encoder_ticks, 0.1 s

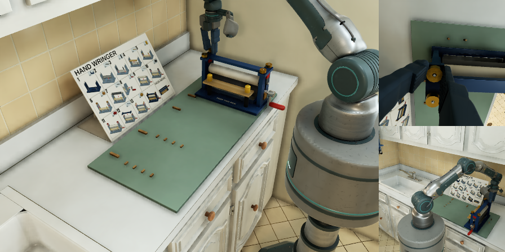R joints 45 53 66 -1 64 -102, 511 -488 198, -5 3 -100, -84 54 5, 24. Torso joints 330. Base. Camera 290 936 852, 18 -78 -60, -98 -22 -2
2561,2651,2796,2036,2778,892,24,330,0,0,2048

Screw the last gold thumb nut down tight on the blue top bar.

2563,2651,2796,2062,2776,1203,19,330,0,0,2048
